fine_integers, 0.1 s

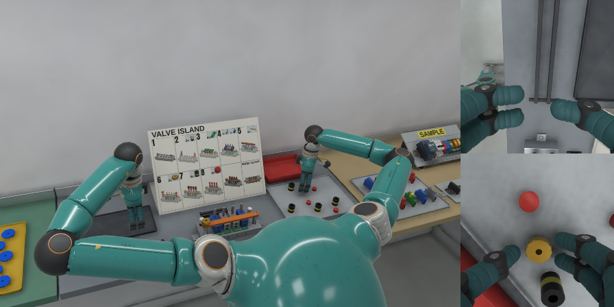R 510 -308 25, -1 1 -100, -88 48 1, 32, tips 0 -25 145, 12 24 146, -12 24 146. L 362 364 155, 0 0 -100, 100 0 0, 22, tips 0 20 129, 12 -19 130, -12 -19 130. Base. Camera -485 438 982, 76 -32 -57, -35 -94 7
50959,-30812,2472,15960,-26970,-189,3241,0,-2502,14498,1151,2449,14646,-1152,2450,14644,36240,36390,15494,22168,22251,-41,2207,0,2016,12937,1151,-1902,13046,-1152,-1900,13049,0,0,0

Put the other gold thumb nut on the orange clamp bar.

50997,-30784,2411,15956,-26980,-197,3069,0,-2356,14496,1152,2254,14643,-1151,2255,14641,36247,36408,15501,22167,22252,-41,2233,0,2082,12905,1151,-1876,13069,-1152,-1874,13073,-22,-23,0
